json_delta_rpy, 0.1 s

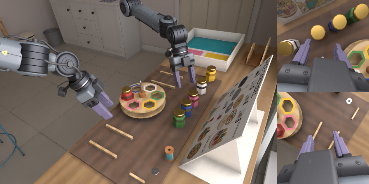R 225 -253 952, 34 26 -91, 61 -79 0, 50. L 354 96 879, 33 -24 -91, -57 -82 0, 60. Base. Camera 631 -571 1402, -50 61 -62, 82 57 -10

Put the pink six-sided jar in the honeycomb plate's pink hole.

{"left": {"position": {"x": 6.1, "y": 2.4, "z": -0.8}, "rotation": {"roll": -0.2, "pitch": -0.1, "yaw": 0.5}}}
